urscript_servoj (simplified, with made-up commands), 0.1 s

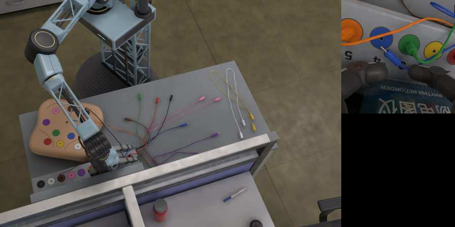R joints -18 75 69 67 -62 76 -85, 601 638 133, -9 3 -100, -96 28 9, 26, tips 0 -26 158, 30 125 157, 0 24 160, -30 120 161. Torso joints 544. Base. Camera 952 1186 1811, -39 -28 -88, -67 74 6
servoj([-0.3172, 1.3138, 1.2029, 1.1774, -1.0901, 1.3323, -1.4800])
rq_move(211)
set_thumb([0.000, -0.026, 0.158])
set_index([0.030, 0.125, 0.157])
set_middle([0.000, 0.024, 0.160])
set_ring([-0.030, 0.120, 0.161])
set_torso([0.544])
set_base([0.000, 0.000, 0.0000])

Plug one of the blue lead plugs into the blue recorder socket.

servoj([-0.3166, 1.3155, 1.2010, 1.1786, -1.0906, 1.3288, -1.4761])
set_thumb([0.000, -0.027, 0.159])
set_index([0.030, 0.124, 0.157])
set_ring([-0.030, 0.123, 0.158])
set_base([0.000, 0.000, -0.0003])
